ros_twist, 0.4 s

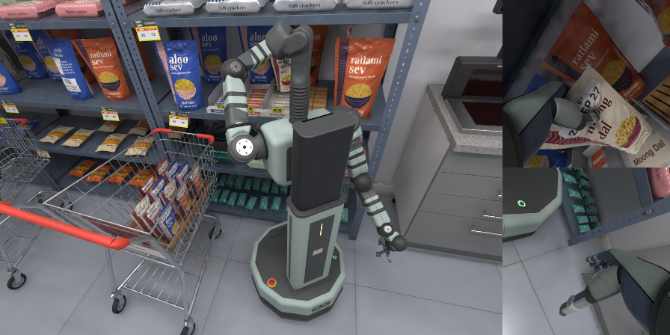R -214 -355 404, -19 -13 -97, 94 -30 -15, 81, tips 13 -10 103, 18 89 104, 3 90 105, -11 90 102. L 540 -190 1103, 32 -24 -92, -75 53 -40, 6, tips 13 -28 105, 18 -47 105, 3 -45 105, -11 -41 103. Base. Camera -683 404 1631, 72 -21 -67, -35 -93 -8

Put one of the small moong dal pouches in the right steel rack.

right_twist: {linear: {x: 0.000, y: 0.000, z: 0.000}, angular: {x: 0.00, y: 0.00, z: 0.00}}
right_gripper: {position: 0.081}
right_thumb: {thumb_x: 0.000, thumb_y: 0.000, thumb_z: 0.000}
right_index: {index_x: 0.000, index_y: 0.000, index_z: 0.000}
right_middle: {middle_x: 0.000, middle_y: 0.000, middle_z: 0.000}
right_ring: {ring_x: 0.000, ring_y: 0.000, ring_z: 0.000}
left_twist: {linear: {x: 0.063, y: -0.045, z: -0.021}, angular: {x: 0.00, y: 0.00, z: 0.00}}
left_gripper: {position: 0.000}
left_thumb: {thumb_x: 0.000, thumb_y: 0.000, thumb_z: 0.000}
left_index: {index_x: 0.000, index_y: 0.000, index_z: 0.000}
left_middle: {middle_x: 0.000, middle_y: 0.000, middle_z: 0.000}
left_ring: {ring_x: 0.000, ring_y: 0.000, ring_z: 0.000}
cmd_vel: {linear: {x: 0.000, y: 0.000}, angular: {z: 0.000}}
